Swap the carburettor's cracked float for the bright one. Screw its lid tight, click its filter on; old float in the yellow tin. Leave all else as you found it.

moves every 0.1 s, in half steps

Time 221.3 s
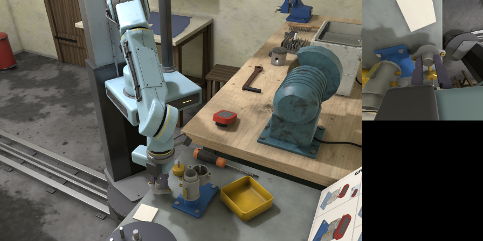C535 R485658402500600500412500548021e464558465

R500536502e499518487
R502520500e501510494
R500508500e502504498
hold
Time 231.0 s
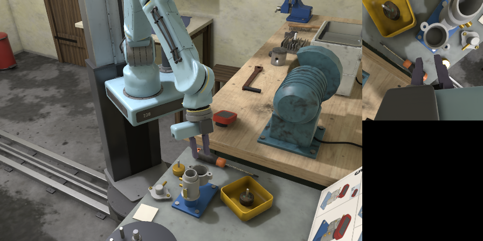C535 R511643419513594469407501463022e469540484

R418516561503510503500
R437514551503508503500
R458510533502506500500
R473508520502504500500
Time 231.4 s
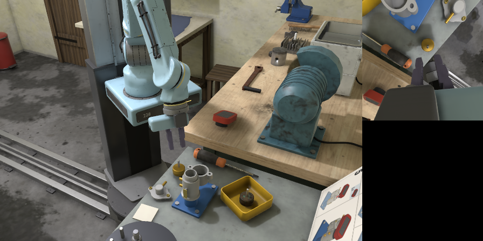C535 R496646430511595470405501469022e465535490

R488504509
hold
hold
hold
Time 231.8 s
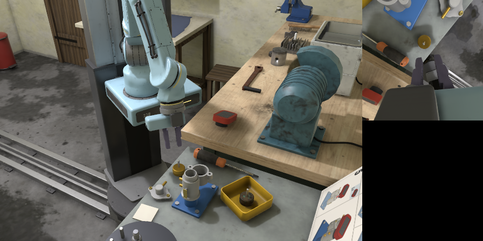C535 R494647432510595471405501470022e465535491

R505512489
R509526477
R510540474
R507548477
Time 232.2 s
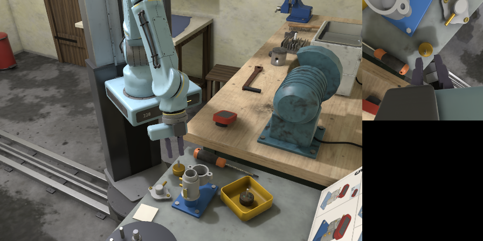C535 R496653427510595471405501470022e467538486

R502540484
R498524489
R497510495
hold
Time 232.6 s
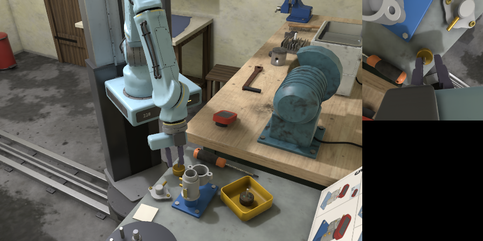C535 R496658425510595471405501469022e469542481

hold
R500500502500500500478
hold
hold
hold
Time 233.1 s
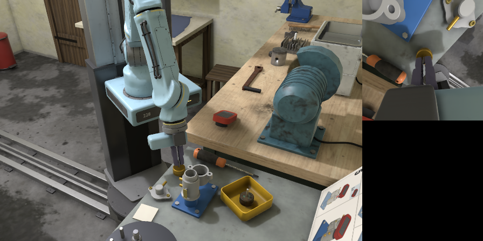C535 R496658425510595471405501469005e469542481

hold
hold
hold
hold
R500478500
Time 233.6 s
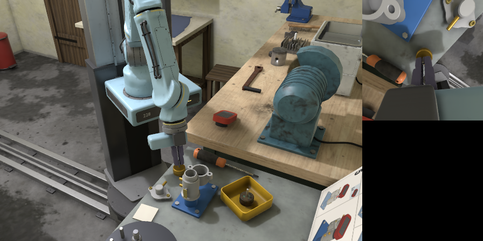C535 R496658425510595471405501469004e469542481

R500454498
R503422497
R509402488e458466540
R530414460500496500500
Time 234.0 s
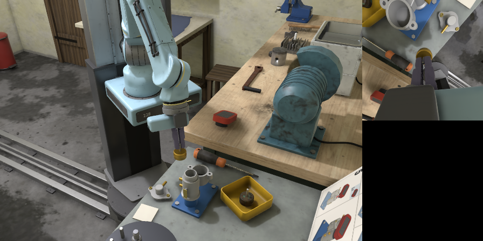C535 R497642424510595470405500470004e463536488

R549450431500494500500
R555478422500494500500
R548488433
R533494454500498500500
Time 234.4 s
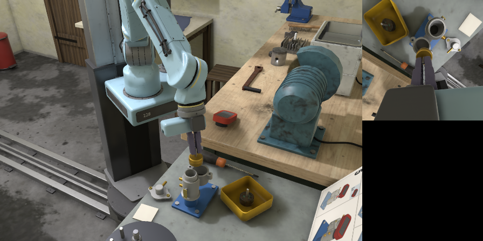C535 R507635409511595471406500466004e465542481

R520500474500498500500
R509500488
hold
hold
hold
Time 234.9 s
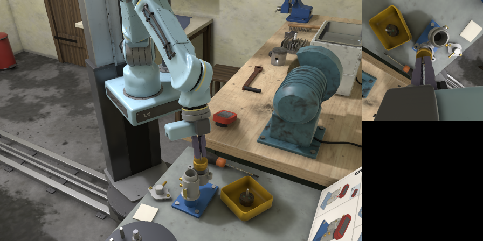C535 R510635406511595471406500465004e466544479

R498512502
R498524500
R500528500
R500526500
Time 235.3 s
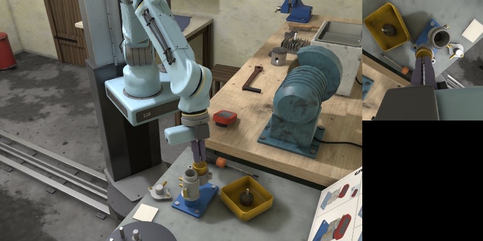C535 R510638406511595471406501465004e467545477

R500532500
R500536500
R500528500
R500518502
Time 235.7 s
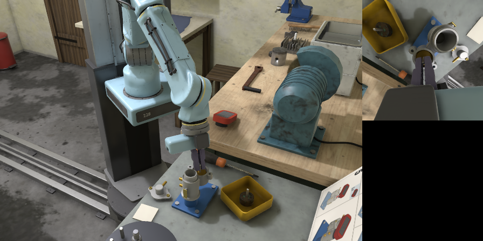C535 R510646406511595471406501465004e468548475

hold
hold
R500506500500500500510
R500506500500500500508
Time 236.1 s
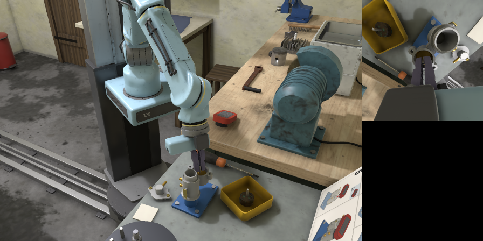C535 R510646406511595470406500465004e469548475

R500504500
hold
hold
R498498500
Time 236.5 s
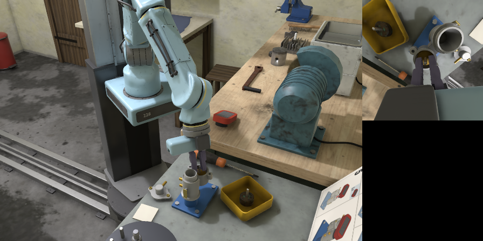C535 R510647406512595471406501465012e469548475

hold
hold
R498478500
R492460498502506500525
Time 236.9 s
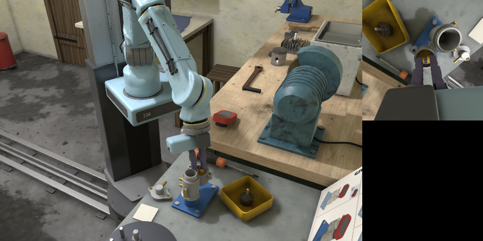C535 R510644406511595471406501465014e469548475

R466460496512532494500
R439476496521562490500e473494502
R419498496530584493500
R416516497536590496500
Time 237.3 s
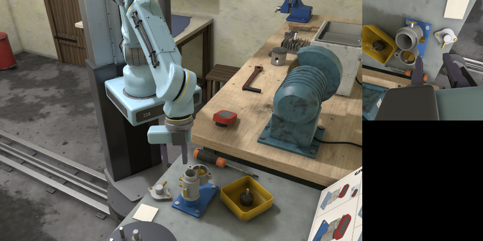C535 R496640405505599484402507516038e464546476

R433538497533572499500
R453550498524548503500
R471544500516528504500
R487530501508514502500
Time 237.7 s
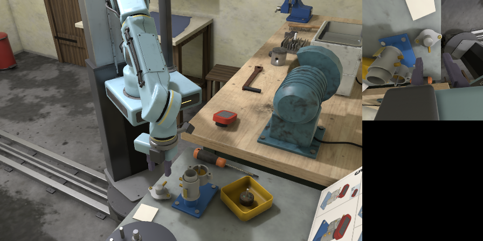C535 R487649405501600499412501548038e464553470

R494514501
hold
R500500500
hold
R500502498
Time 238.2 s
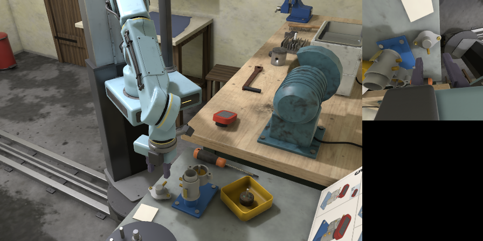C535 R487650405501600500413501549038e464554469

R496512491
R493526486500502500500
R494540488
R495546493
